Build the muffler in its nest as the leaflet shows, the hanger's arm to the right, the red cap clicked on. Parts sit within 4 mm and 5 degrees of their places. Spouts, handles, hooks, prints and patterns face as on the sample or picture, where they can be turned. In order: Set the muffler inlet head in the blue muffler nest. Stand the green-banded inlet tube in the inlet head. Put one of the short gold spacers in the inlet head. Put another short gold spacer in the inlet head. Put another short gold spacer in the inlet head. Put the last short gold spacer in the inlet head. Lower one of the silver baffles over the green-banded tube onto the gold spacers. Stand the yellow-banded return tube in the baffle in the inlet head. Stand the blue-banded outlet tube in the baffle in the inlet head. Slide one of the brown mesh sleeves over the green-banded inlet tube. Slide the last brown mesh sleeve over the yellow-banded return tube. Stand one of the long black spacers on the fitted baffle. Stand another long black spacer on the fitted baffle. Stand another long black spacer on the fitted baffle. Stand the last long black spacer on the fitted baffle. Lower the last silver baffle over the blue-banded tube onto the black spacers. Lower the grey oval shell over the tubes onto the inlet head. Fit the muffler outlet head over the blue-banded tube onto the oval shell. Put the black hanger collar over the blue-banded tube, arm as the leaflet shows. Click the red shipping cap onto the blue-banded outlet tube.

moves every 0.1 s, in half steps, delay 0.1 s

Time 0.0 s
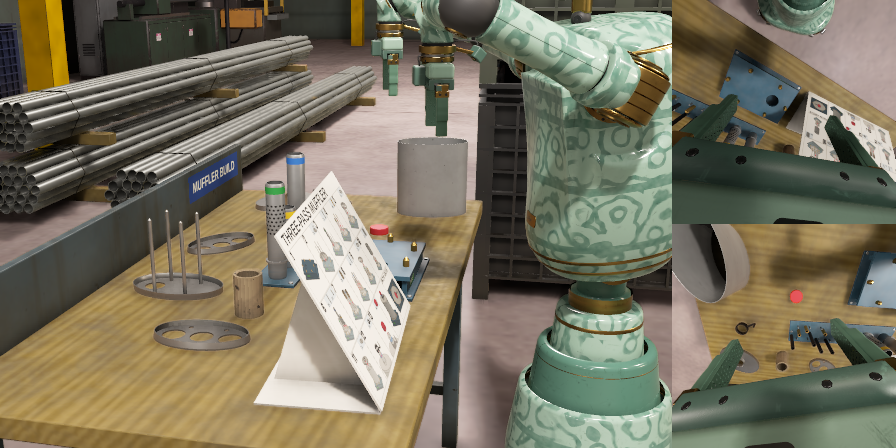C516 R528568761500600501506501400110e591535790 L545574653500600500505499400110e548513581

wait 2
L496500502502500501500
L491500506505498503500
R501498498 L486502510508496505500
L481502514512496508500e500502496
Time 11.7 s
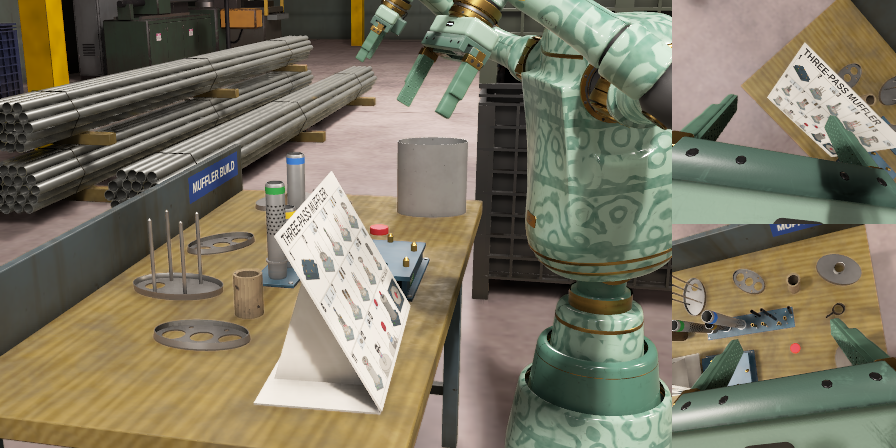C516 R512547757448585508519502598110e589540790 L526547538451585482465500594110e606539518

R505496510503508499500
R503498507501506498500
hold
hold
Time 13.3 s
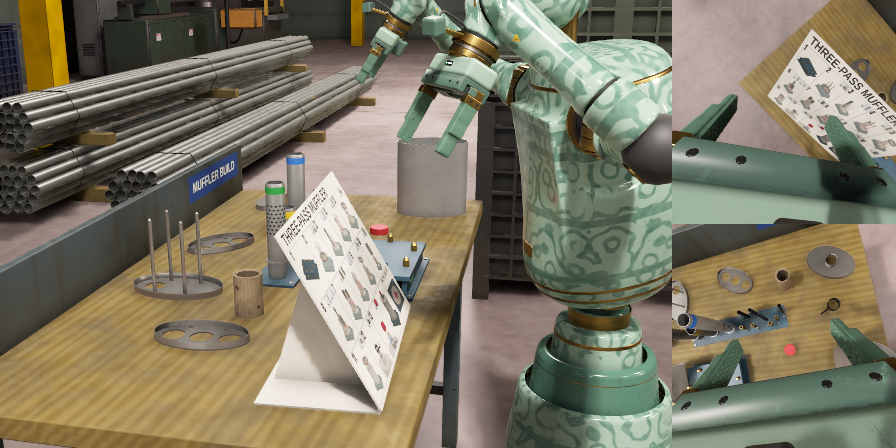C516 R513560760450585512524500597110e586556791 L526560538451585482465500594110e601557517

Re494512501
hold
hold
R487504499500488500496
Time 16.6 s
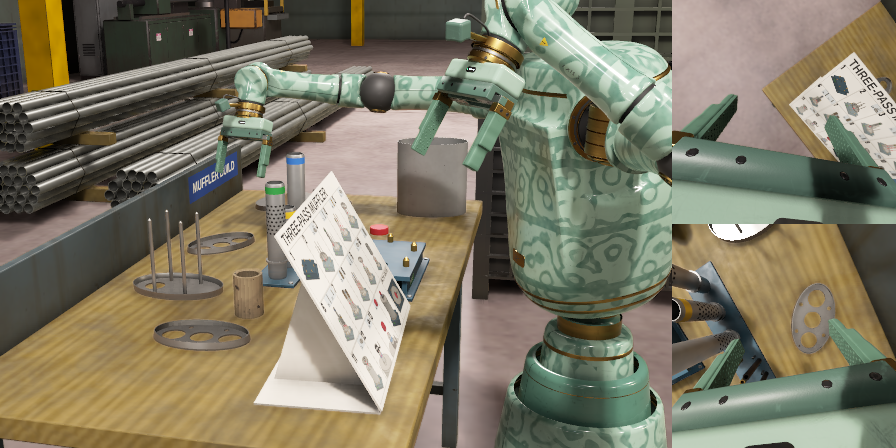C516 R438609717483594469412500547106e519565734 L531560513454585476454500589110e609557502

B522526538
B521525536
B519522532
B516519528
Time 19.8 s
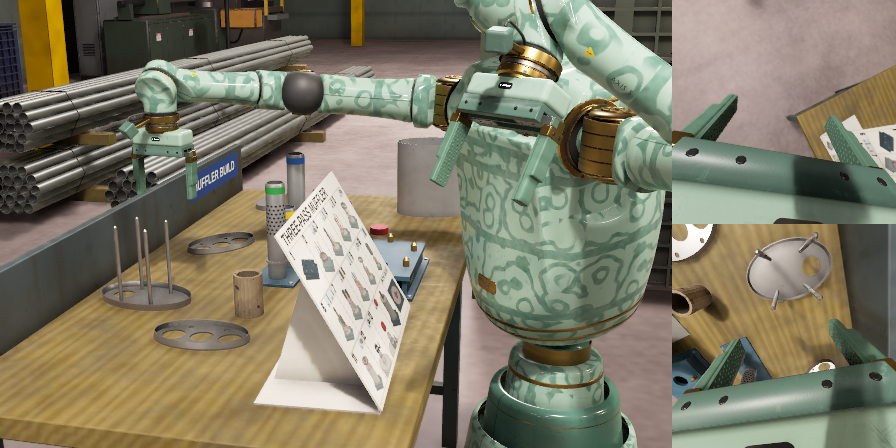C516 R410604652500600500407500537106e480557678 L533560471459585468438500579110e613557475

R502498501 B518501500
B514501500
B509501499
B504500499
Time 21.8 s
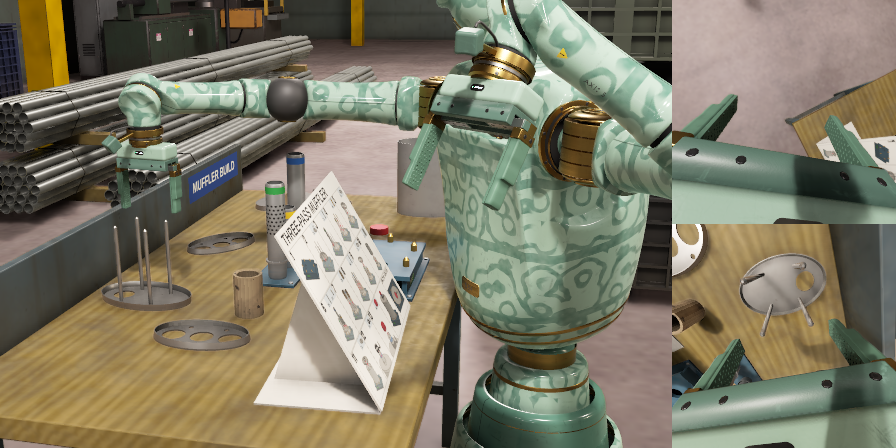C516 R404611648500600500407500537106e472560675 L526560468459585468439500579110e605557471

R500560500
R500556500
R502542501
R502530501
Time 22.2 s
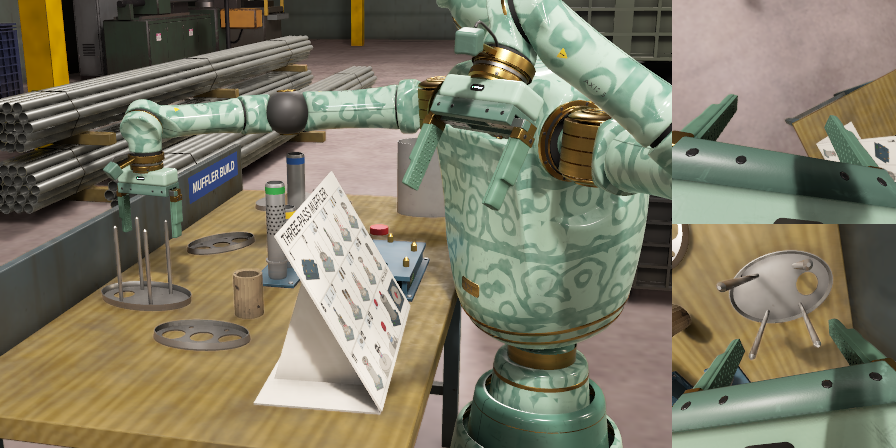C516 R404624649500600500407500537106e472567675 L526560468459585468439500579110e605557471

R502514501
hold
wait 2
R500500500
R500500500500500500461
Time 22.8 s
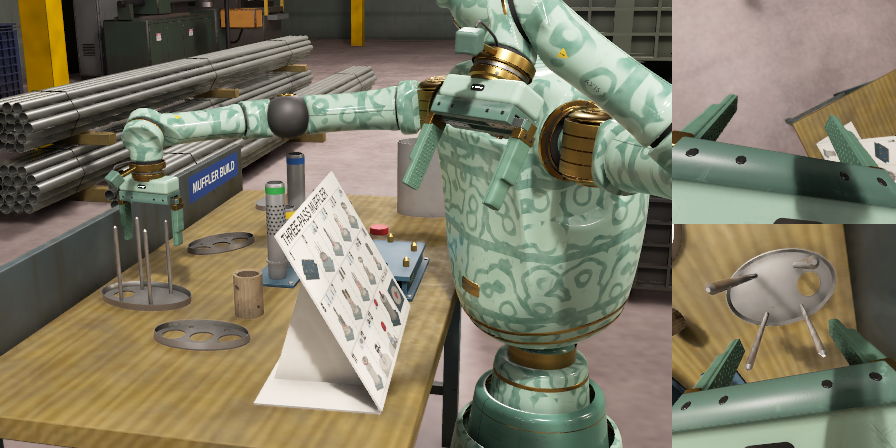C516 R404627649499600500407499537106e472569675 L526560468459585468439500579110e605557471

hold
hold
hold
hold
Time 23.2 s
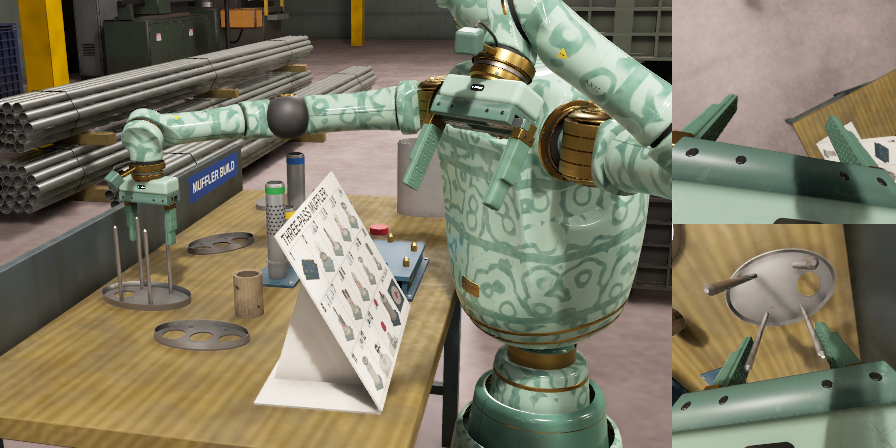C516 R404627649500600500407500537075e472569675 L526560468459585468439500579110e605557471

hold
R500488500
R500470500500498500500
R507444493500488500500
R519418481499474502500
R528406471499460502500
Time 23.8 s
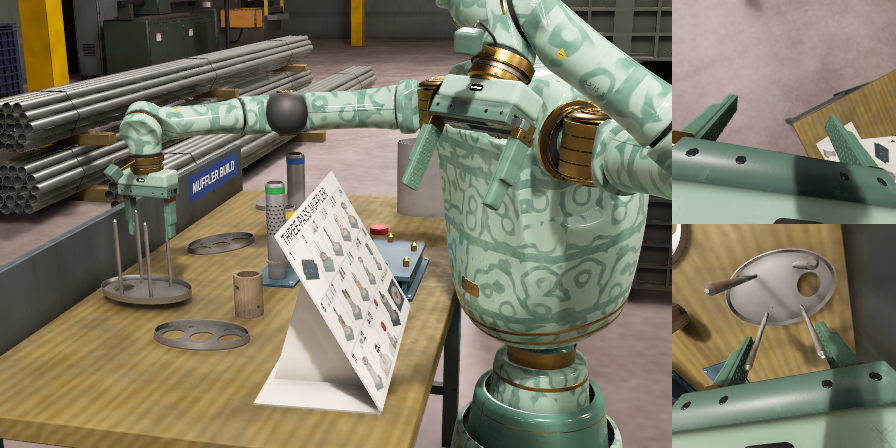C516 R404621648500600501406500534075e472566675 L526560468459585468439500579110e605557471

R536404462497452501500
R545408453498450499500
R550408449498450499500
R552412445497450501500
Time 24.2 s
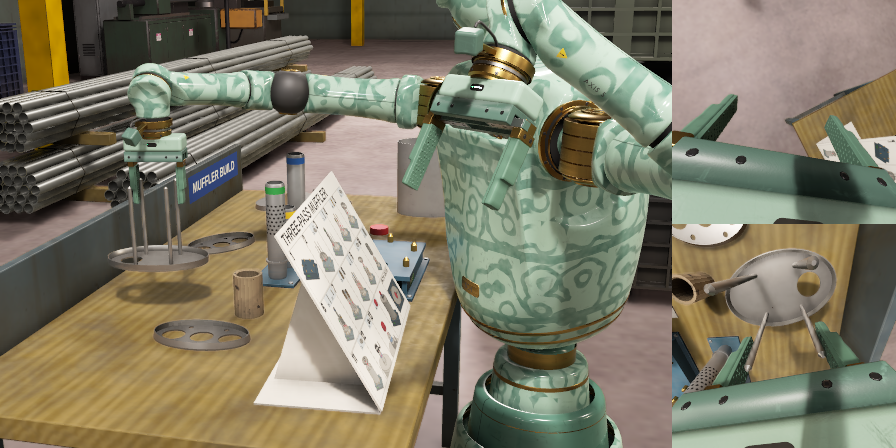C516 R411602641500600501400500502075e473556679 L526560468459585468439500579110e605557471

R554416445497448501500e505458496
R556418443498448499500e506464490
R559420441498448499500e507458485
R560424439497450501500e508454484
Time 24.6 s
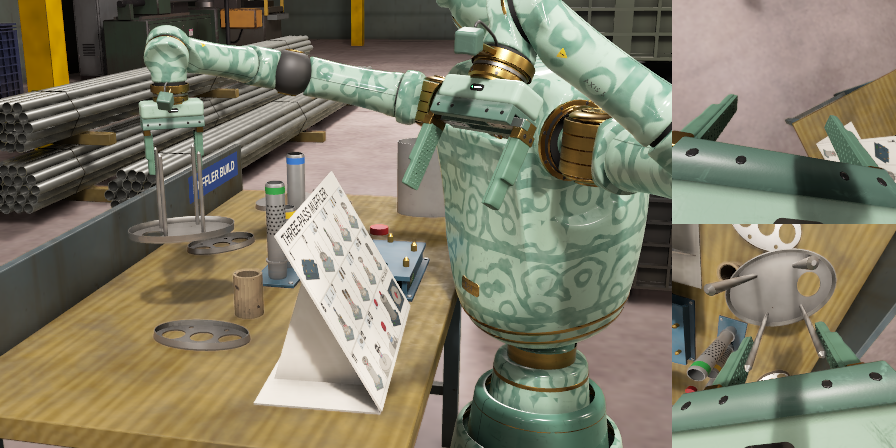C516 R423585629500600501407500464075e474546678 L526560468459585468439500579110e605557471

R563426438497450501500
R566428438498448499500
R566432438500450500500
R566430438498450499500
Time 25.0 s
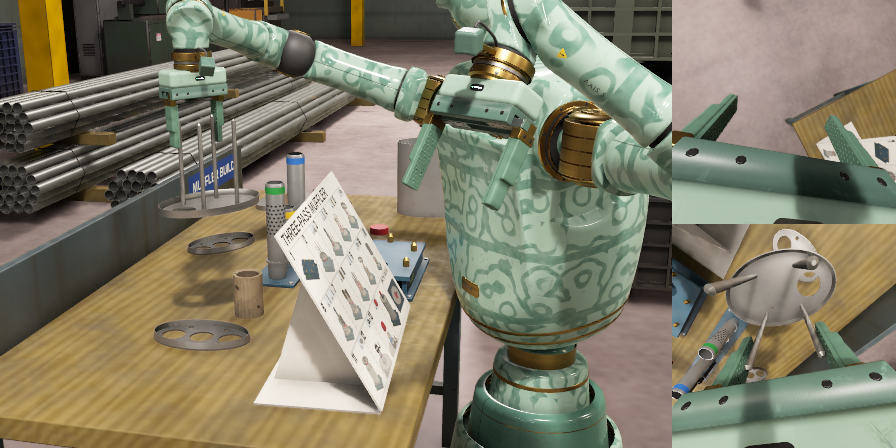C516 R436570616500600500426500432075e476536673 L526560468459585468439500579110e605557471

R567430441498450499500
R566428442497452501500
R564428441497452501500
R566436438498450499500
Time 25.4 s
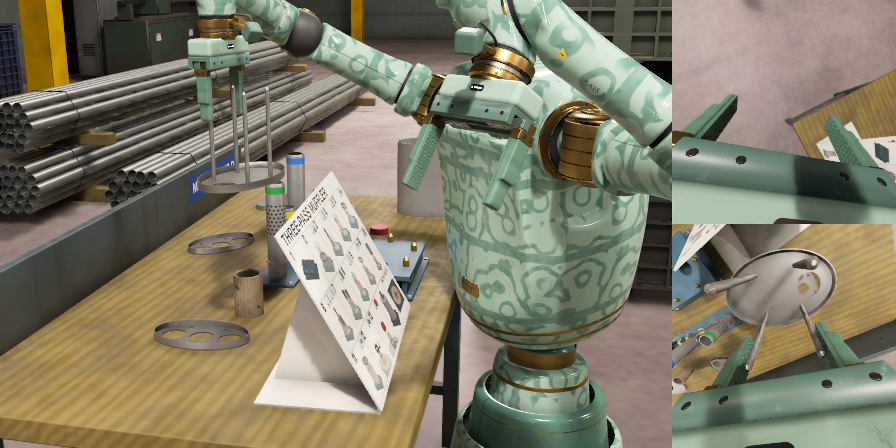C516 R450556603499600500456500410075e480526665 L526560468459585468439500579110e605557471

R572450432500450500500
R574468429500450500500
R577486428500452500500e511494445
R577500428498452499500e507502445
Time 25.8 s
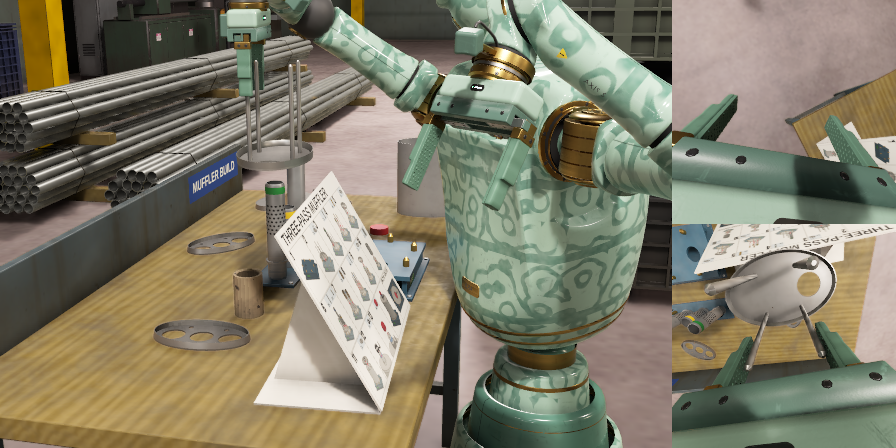C516 R465546589499600500492500400075e485517654 L526560468459585468439500579110e605557471

R577514428498452499500
R568522439499458497500
R546524458501468498500
R526518478500478500500
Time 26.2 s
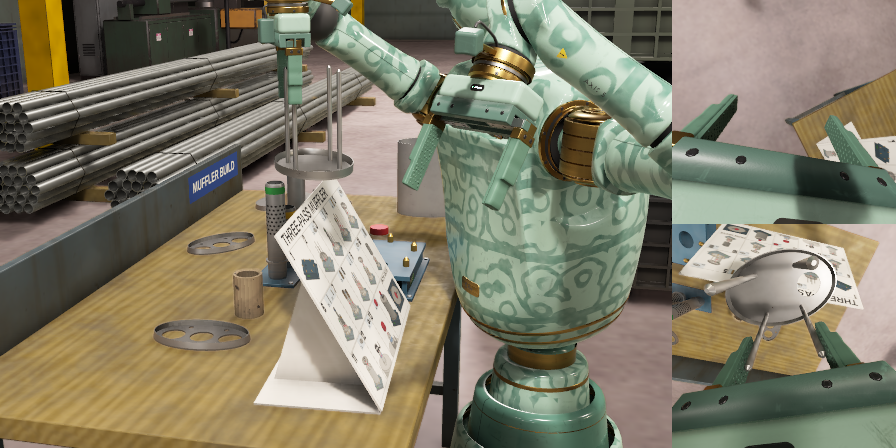C516 R480548574499600500526500404075e487519643 L526560468459585468439500579110e605557471

hold
hold
R502496501501500498500
hold
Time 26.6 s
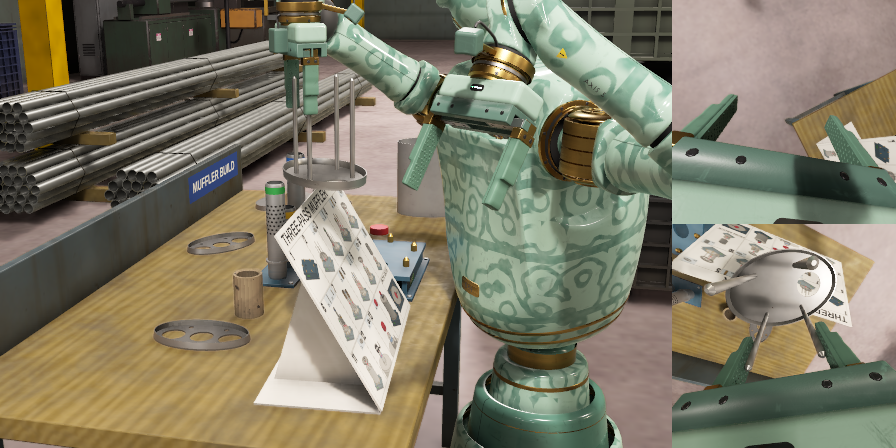C516 R483551571499600499536500407075e486520640 L526560468459585468439500579110e605557471

hold
B499499497
B495496487
B489491474
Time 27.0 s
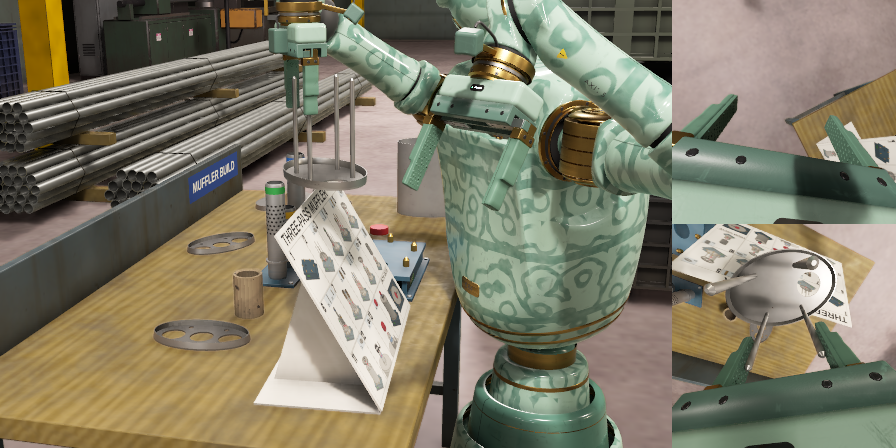C516 R483551571499600500536500407075e487520641 L526560468459585468439500579110e604557471

B483487460
R502496508 B478483448
B474480438
B471478431
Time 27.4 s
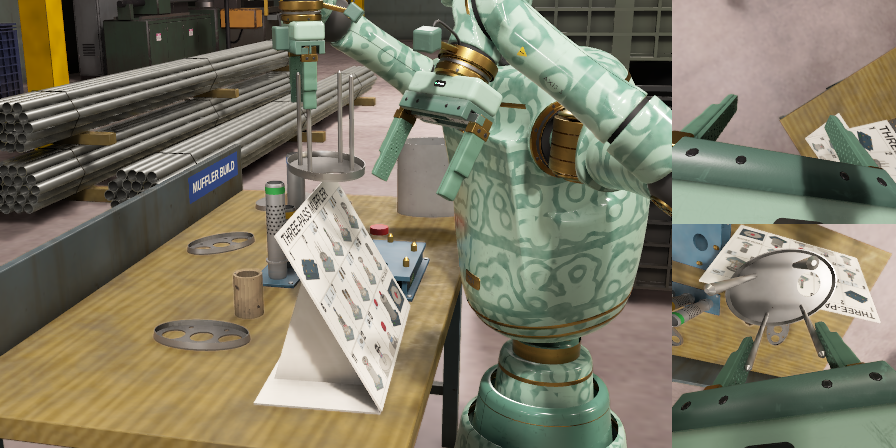C516 R484551590499600500525500403075e495520659 L515560483456585473448500585110e593557478

B469477426
B467476423
B468476426
B470478429
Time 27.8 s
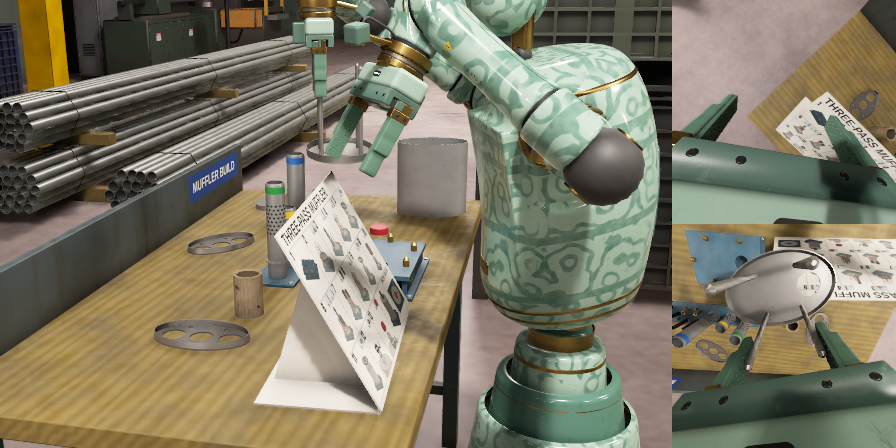C516 R491551628500600500504500400075e516520692 L498560517451585483467500595110e574557494

B472480434
B476482443
B481485455
B487489467
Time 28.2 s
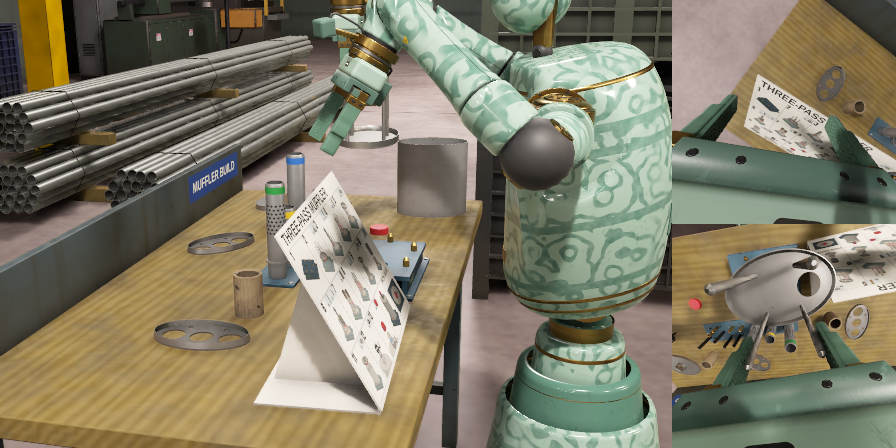C516 R504551660499600500484500401075e542520717 L490560549449585492486501599110e559557512

B492493480
hold
hold
hold
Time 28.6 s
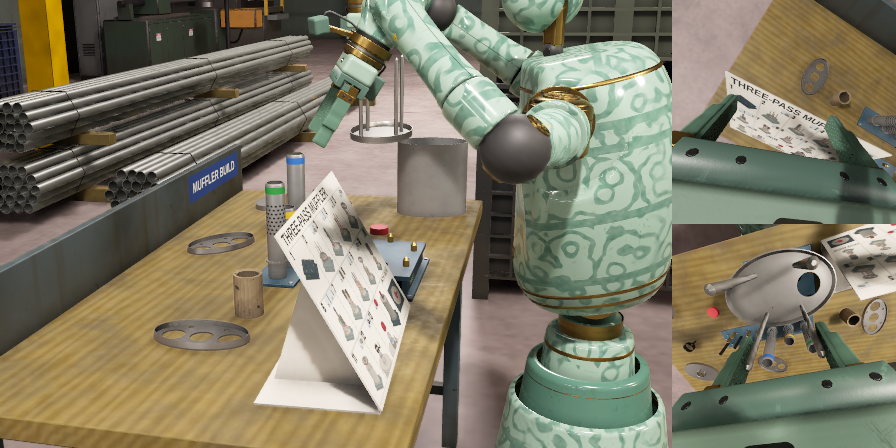C516 R510551670499600500478500403075e551520725 L489560560448585496493501600110e555557519

hold
hold
hold
hold
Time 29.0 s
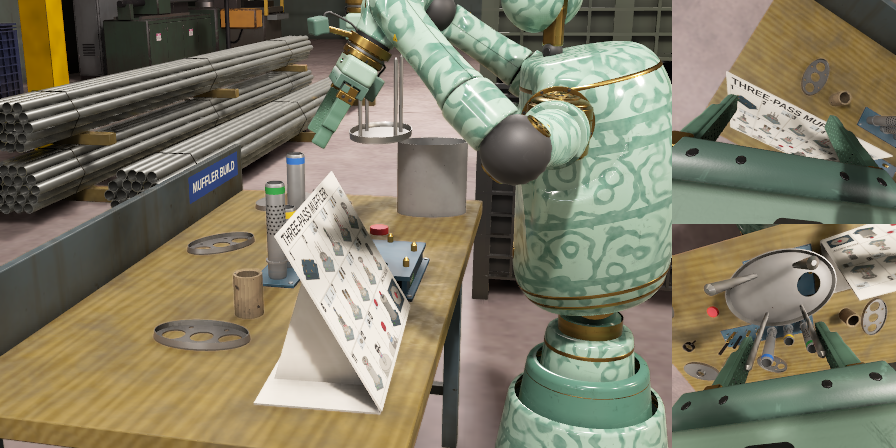C516 R510551669499600500478500402075e551520725 L489560560448585496493500600110e555557519

R503478499
R503460502
R508456505
R512472510
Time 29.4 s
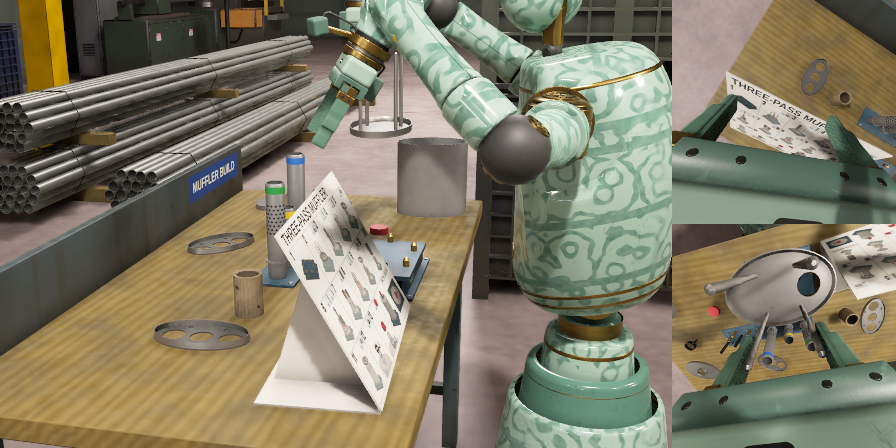C516 R510547670500600500478500402075e552517723 L488560560448585496493500600110e555557519

R515512517
R517552518
R517580518
R516590515
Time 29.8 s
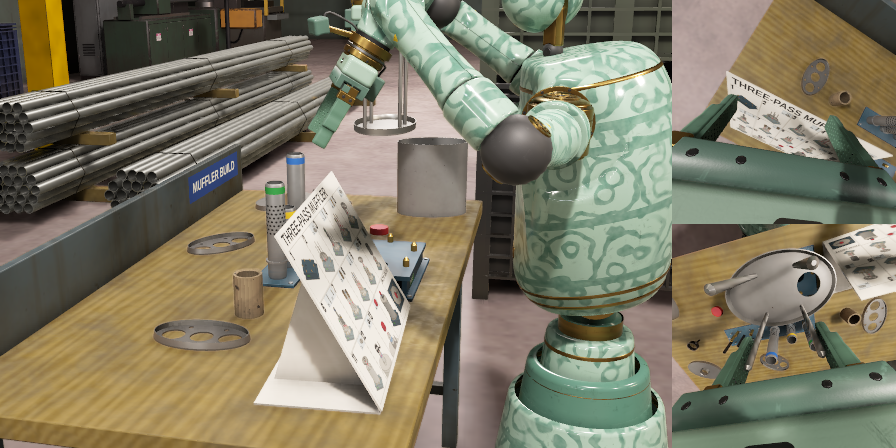C516 R513550672499600500478500403075e553519729 L489560560448585496493500600110e555557519

R516594512e479570544
R512596510
R507596507
R504596500
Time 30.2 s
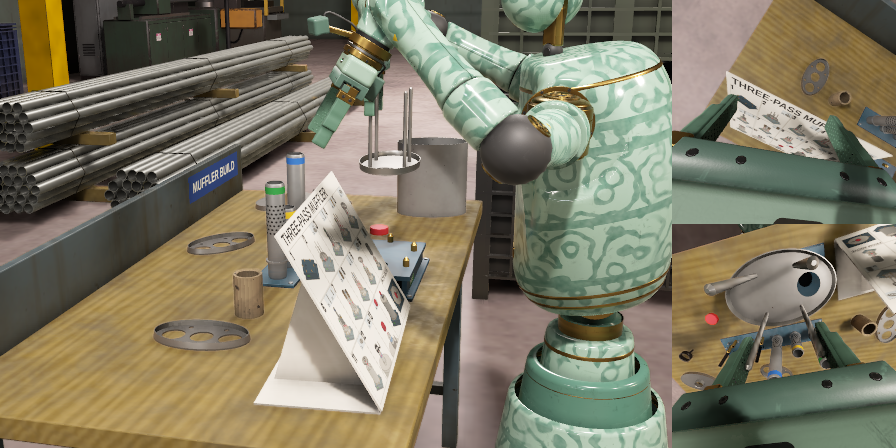C516 R515570675499600500478500402075e548533738 L489560560448585496493500600110e555557519

R497594493
R491592487
R484586480e479560484
R480574475501502498500
